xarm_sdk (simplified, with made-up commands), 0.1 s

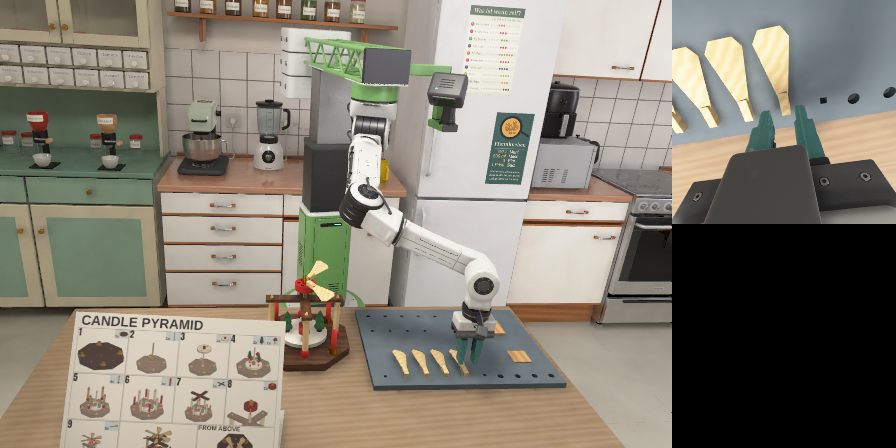R 875 92 66, -1 0 -100, 21 98 0, 26. Base. Camera 1811 -602 834, -88 30 -36, 30 95 6
arm.set_servo_cartesian([875.4, 92.1, 66.1, -179.8, -0.5, 167.6])
arm.set_gripper_position(234)
base.move(0.0, 0.0, 0.0)

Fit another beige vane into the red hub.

arm.set_servo_cartesian([875.6, 92.0, 60.0, -179.8, 0.0, 167.8])
base.move(0.2, -0.1, 0.0)
